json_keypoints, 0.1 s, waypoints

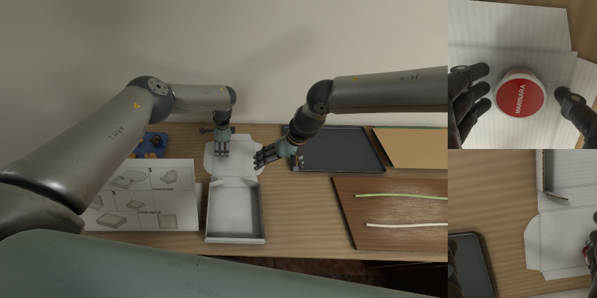R 505 -132 161, -1 10 -99, -12 99 10, 126, tips 0 -82 141, 23 81 143, 0 81 143, -23 81 143. L 646 95 32, 1 0 -100, 99 12 1, 72, tips 0 46 145, 23 -44 146, 0 -44 147, -23 -43 147. Base. Head 9 54. Camera 129 9 748, 57 9 -82, 15 -99 0
{"right": {"points": [505.8, -144.7, 280.7, 514.2, -204.3, 153.8, 496.3, -60.1, 169.0], "thumb": [0.0, -82.4, 141.1], "index": [23.0, 81.1, 142.7], "middle": [0.0, 81.1, 142.7], "ring": [-23.0, 81.1, 142.7]}, "left": {"points": [645.1, 95.0, 152.0, 692.1, 100.5, 32.5, 600.7, 89.4, 31.6], "thumb": [0.0, 45.6, 144.8], "index": [23.0, -43.7, 146.3], "middle": [0.0, -44.2, 146.9], "ring": [-23.0, -43.4, 146.9]}, "base": [0.0, 0.0, 0.000], "head": [0.150, 0.950]}

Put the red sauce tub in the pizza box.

{"right": {"points": [505.8, -144.6, 280.7, 514.2, -204.3, 153.9, 496.3, -60.1, 168.9], "thumb": [0.0, -82.5, 140.8], "index": [23.0, 80.7, 142.4], "middle": [0.0, 80.7, 142.4], "ring": [-23.0, 80.7, 142.4]}, "left": {"points": [644.4, 96.1, 151.9, 677.9, 98.7, 32.4, 614.5, 90.9, 31.5], "thumb": [0.0, 30.1, 144.9], "index": [23.0, -27.7, 146.4], "middle": [0.0, -28.5, 147.0], "ring": [-23.0, -27.8, 146.9]}, "head": [0.148, 0.946]}
